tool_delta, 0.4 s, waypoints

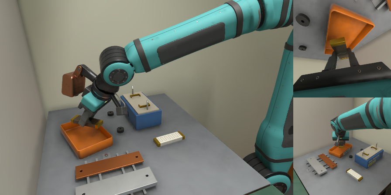R -193 326 543, -51 84 20, -35 1 -94, 33. Camera 402, 0 42 91, 100 0 0

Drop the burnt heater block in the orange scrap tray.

R503508513497500497492
